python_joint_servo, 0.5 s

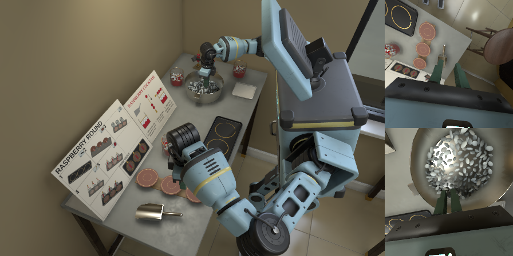R joints 60 70 -49 102 -102 93 41, 423 -442 961, -1 2 -100, -25 -97 -1, 10. L joints 123 62 -89 107 105 -105 48, 415 332 1183, 0 0 -100, -1 100 0, 27. Torso joints 496. Base. Camera 324 819 1970, 9 -67 -74, -99 -15 1
right.servo_j([1.046, 1.215, -0.850, 1.776, -1.787, 1.624, 0.714])
right.gripper.move(0.010)
left.servo_j([2.151, 1.078, -1.555, 1.872, 1.839, -1.829, 0.839])
left.gripper.move(0.027)
torso.move(0.496)
base.move(0.000, 0.000, 0.000)

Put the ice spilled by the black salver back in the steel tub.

right.servo_j([0.996, 1.195, -0.875, 1.740, -1.830, 1.557, 0.698])
right.gripper.move(0.009)
